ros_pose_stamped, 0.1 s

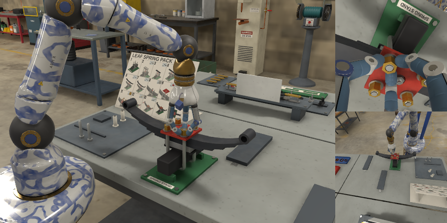R 403 -254 1030, 0 1 -100, 6 100 1, 17, tips 0 -19 146, 14 7 146, -12 7 147. Base. Camera -306 -750 1441, 73 57 -38, 61 -79 -2
pose: {position: {x: 0.4034, y: -0.2541, z: 1.0300}, orientation: {x: -0.031, y: -1.000, z: -0.004, w: 0.002}}
gripper: {position: 0.0166}
thumb: {thumb_x: 0.0000, thumb_y: -0.0192, thumb_z: 0.1459}
index: {index_x: 0.0136, index_y: 0.0072, index_z: 0.1464}
middle: {middle_x: -0.0123, middle_y: 0.0073, middle_z: 0.1472}
base: {forward: 0.0000, left: 0.0000, turn_left: 0.000}

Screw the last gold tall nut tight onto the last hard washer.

pose: {position: {x: 0.4035, y: -0.2541, z: 1.0298}, orientation: {x: -0.259, y: -0.966, z: -0.001, w: 0.005}}
gripper: {position: 0.0004}
thumb: {thumb_x: 0.0000, thumb_y: -0.0099, thumb_z: 0.1421}
index: {index_x: 0.0009, index_y: 0.0006, index_z: 0.1390}
middle: {middle_x: 0.0004, middle_y: -0.0006, middle_z: 0.1388}
